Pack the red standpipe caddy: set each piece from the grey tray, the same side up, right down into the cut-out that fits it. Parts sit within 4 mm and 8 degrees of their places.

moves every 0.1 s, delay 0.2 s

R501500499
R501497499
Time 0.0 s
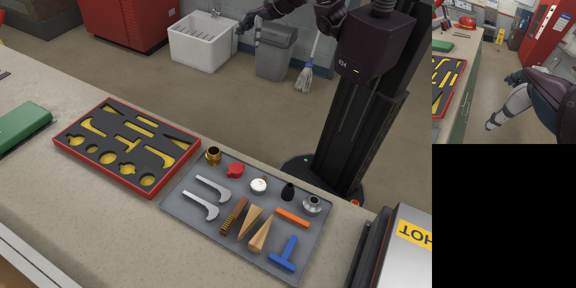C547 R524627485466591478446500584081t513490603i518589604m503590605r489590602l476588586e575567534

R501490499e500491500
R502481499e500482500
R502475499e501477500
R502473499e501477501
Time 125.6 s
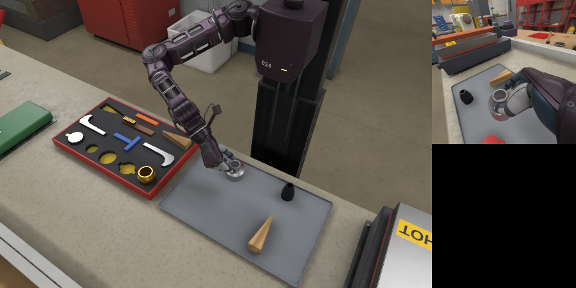C547 R512678396570571506503505400017t513519604i512560605m505538553r492534548l482534543e452643477

R445500516501512500500e490491536
R446499516502512500500
R446499517502513500500
R446500517502513500500
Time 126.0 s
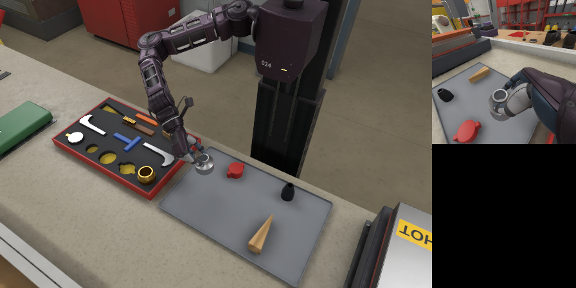C547 R487678403571571493483508402017t513519604i512560605m505538553r492534548l482534543e447640493

R447499516501512500500
R446499516501512500500
R446499516501513500500
R447499516502513500500
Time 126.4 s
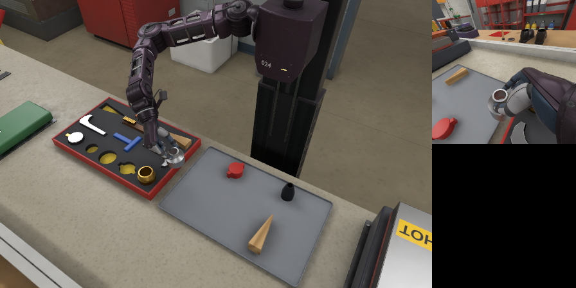C547 R464678409569570482466510406017t513519604i512560605m505538553r492534548l482534543e445638504

R447499516502513500500e499494510
R446499516501513500500e499494508
R446500517501513499500
R446501517501513499500
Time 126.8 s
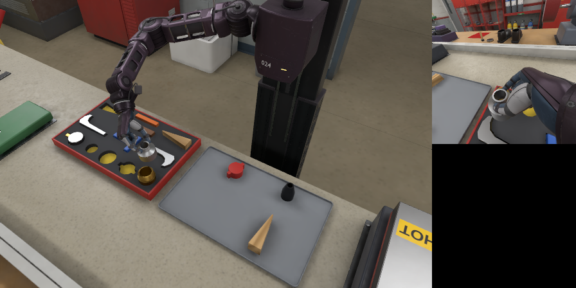C547 R441678416565571472450512414017t513519604i512560605m505538553r492534548l482534543e445636511

R447504516501512500500
R448508515501512500500
R455516513501511500500
R467524510501509500500
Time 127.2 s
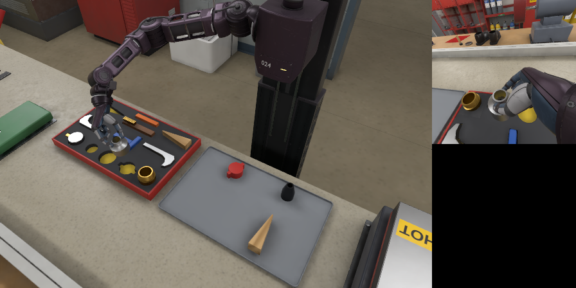C547 R418680422560570462436514425017t513519604i512560605m505538553r492534548l482534543e445636511

R481525506501505500500
R492519502
R499511500
R502504500
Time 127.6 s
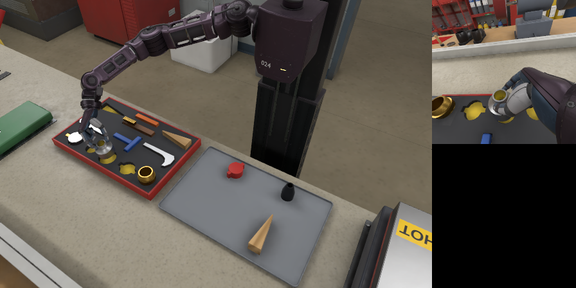C547 R405689426557570456428516432017t513519604i512560605m505538553r492534548l482534543e446641505

R502500501500501501500
hold
hold
hold
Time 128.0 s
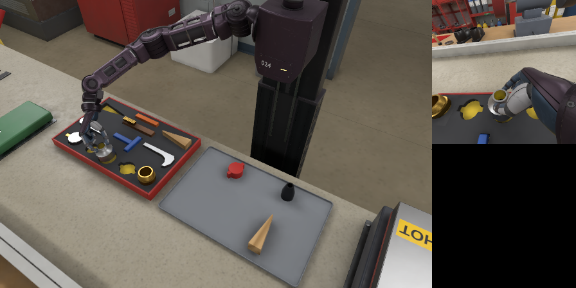C547 R405691426556570456428515432017t513519604i512560605m505538553r492534548l482534543e446642504

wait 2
R502498500
R503498499
hold
R502498500
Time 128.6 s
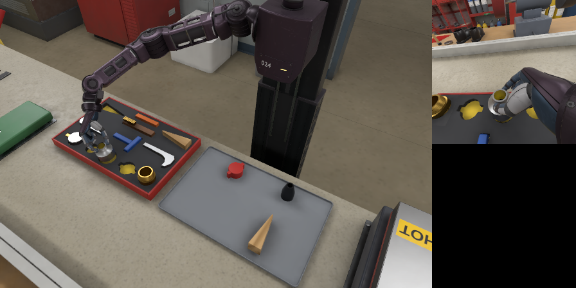C547 R405691426556570456428515432017t513519604i512560605m505538553r492534548l482534543e446642504

hold
hold
hold
R502501500
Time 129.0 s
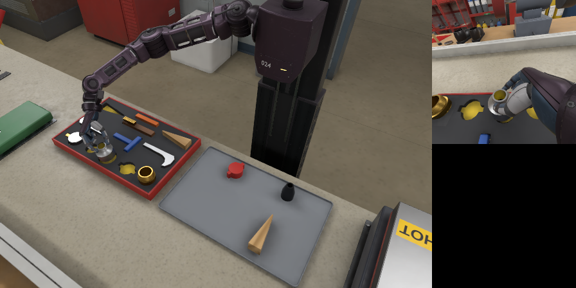C547 R405690426556570456428515433017t513519604i512560605m505538553r492534548l482534543e446642505

R502503500
R502504501
R501504501
R500503499501500500500
R500502498500500500500
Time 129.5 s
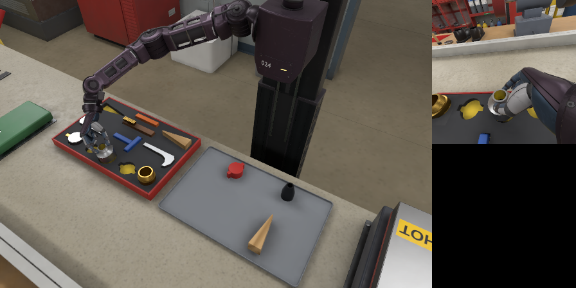C547 R405692426556570456428515432017t513519604i512560605m505538553r492534548l482534543e446643504

R501501499498500501500
R502501501496500503500
R504502503495500506500
R505503504494500507500
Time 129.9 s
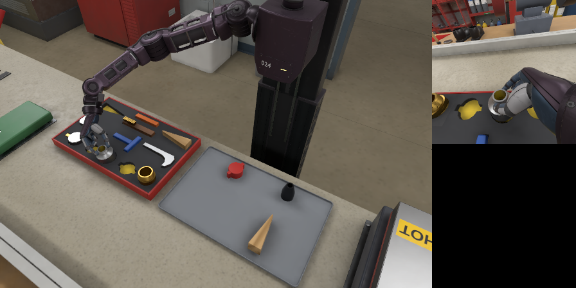C547 R405693425556570456428515432017t513519604i512560605m505538553r492534548l482534543e447644503

R504503504495500505500
R504504503496500504500
R503504502497500503500e500500504
R503503501e500500501
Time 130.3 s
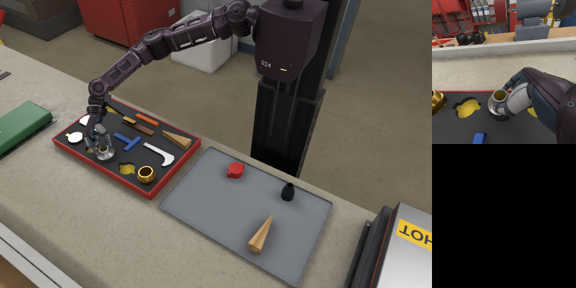C547 R406695426550571450427504432017t513519604i512560605m505538553r492534548l482534543e447646508

hold
R502501500
hold
hold
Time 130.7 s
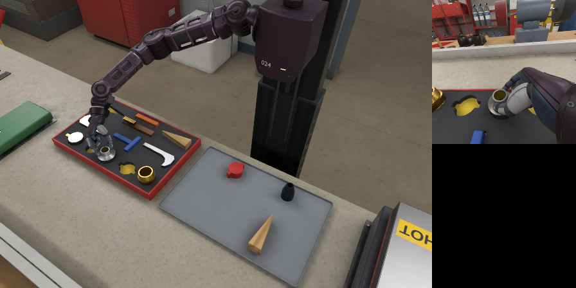C547 R406697427548571449427500432017t513519604i512560605m505538553r492534548l482534543e448646509

Rt500512497r500501500l500501500
R502498500t500506499i501494499
R502497500t500499500i500501500r500499500l500499500
R501491500t501498500i500502500r500499500l500499500
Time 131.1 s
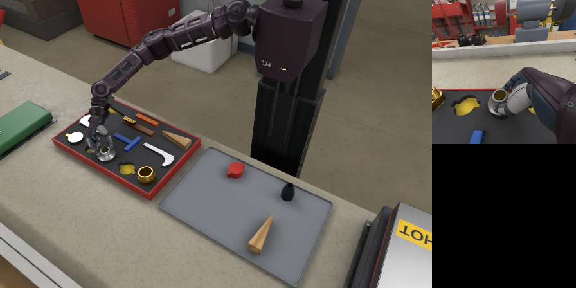C547 R406697427548571449427500432017t513519604i512560605m505538553r492535548l482534543e448646509

R503485499500499500500t501496500i500504500
R514479493503495502500t501493500i500506500m500499503r500500502l500500501
R526477485505490505500t500494500m500500505r500500503l500499502
R535483479507486508500m500500505r500499503l501499505
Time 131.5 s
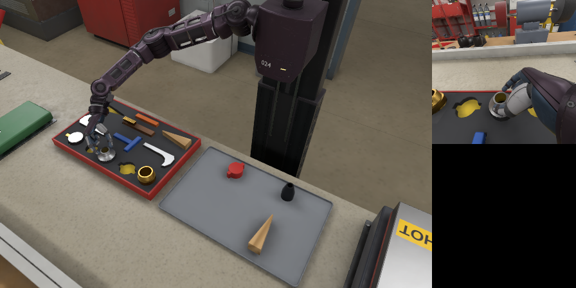C547 R406694426549571449427500431021t513517604i512563605m505538553r492534548l482534543e447645510

R539492477507484509500t500499500m500500505r500500505
R541497476507483510500i501500500m500500504
R542498475507483510500m500499504l500500502
R541498476506483511500r500500502
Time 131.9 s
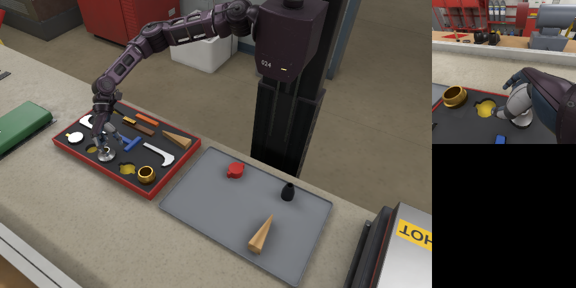C547 R417688421549578461438500422029t513511604i512568605m505537558r492533551l482533547e446640509

R542498475505483511500e499494479
R542498476504483511500l500500501e499493477
R542498476504483511500
R542499476503483512500
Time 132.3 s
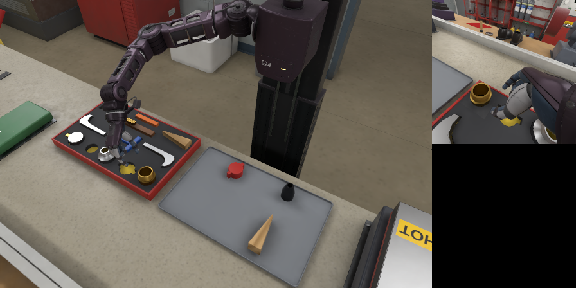C547 R435688410543589482461500408028t513511604i513568605m505536562r492534555l482533549e445638502

R542499476502483512500
R543499477502483512500
R542498478501484512500
R543498477500484512500
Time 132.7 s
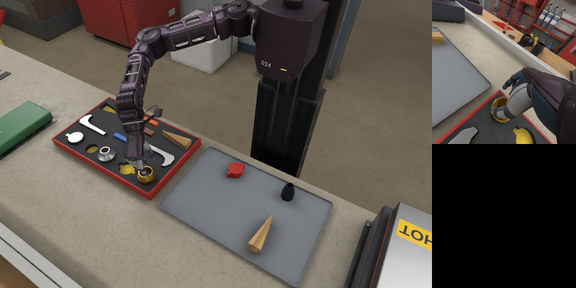C547 R451688400530595495484500401028t513511604i513568605m505536562r492534555l482533550e446636491

R543499477499483512500
R542499478499483512500e511497468
R542500478498483512500e512495469
R542499478497484512500
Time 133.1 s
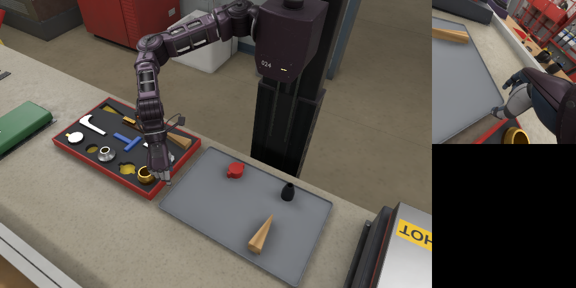C547 R467687391514599501508500400028t513511604i513568605m505536562r492534555l482533550e449636479

R543499479497484512500
R543499479496483512500
R543499479495483511500
R542500479494484511500
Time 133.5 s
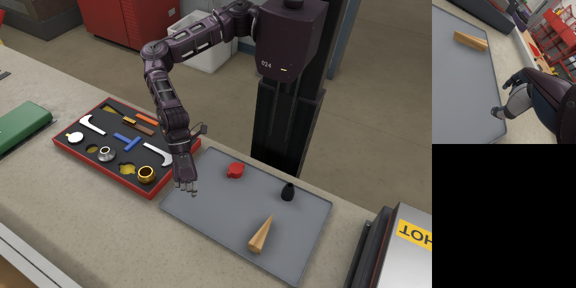C547 R484688382496600499531500405028t513511604i513568605m505536562r492534555l482533550e455635466

R541500479494484511500
R541500479493483510500e523499474
R542500479493483509500e524497475
R542500480492484509500
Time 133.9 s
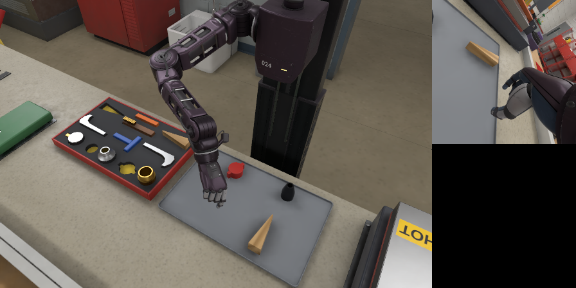C547 R500688373482598489552500415028t513511604i513568605m505536562r492534555l482533550e463635455

R541501480491484509500
R541504480491483509500
R540508480491484508500
R535516483491486506500
